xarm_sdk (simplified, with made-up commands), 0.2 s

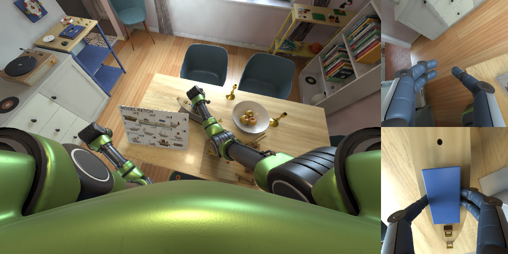R 633 -63 903, -2 -2 -100, -87 50 1, 48, tips 0 -33 145, 12 32 146, -12 32 146. L 319 553 1005, -9 69 -72, 63 -52 -58, 27, tips 0 22 146, 12 -21 147, -12 -21 147. Base. Head 0 66. Camera 93 1 1732, 41 0 -91, 0 -100 0
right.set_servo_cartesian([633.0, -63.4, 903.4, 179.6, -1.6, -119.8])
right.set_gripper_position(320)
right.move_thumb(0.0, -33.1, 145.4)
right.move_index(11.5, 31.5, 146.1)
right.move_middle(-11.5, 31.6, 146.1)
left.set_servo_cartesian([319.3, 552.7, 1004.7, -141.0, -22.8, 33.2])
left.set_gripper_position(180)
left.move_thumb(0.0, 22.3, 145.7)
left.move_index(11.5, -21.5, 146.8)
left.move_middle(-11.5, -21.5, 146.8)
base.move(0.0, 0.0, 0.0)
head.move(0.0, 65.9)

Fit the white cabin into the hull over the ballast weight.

right.set_servo_cartesian([633.2, -63.7, 901.8, 179.6, -1.6, -119.8])
right.set_gripper_position(222)
right.move_thumb(0.0, -19.5, 142.9)
right.move_index(11.5, 20.1, 143.5)
right.move_middle(-11.5, 20.5, 143.9)
left.set_servo_cartesian([319.1, 552.6, 1004.7, -140.9, -22.9, 33.2])
left.set_gripper_position(183)
left.move_thumb(0.0, 22.5, 145.8)
left.move_index(11.5, -22.1, 146.8)
left.move_middle(-11.5, -22.1, 146.8)
base.move(-0.1, -0.2, 0.0)
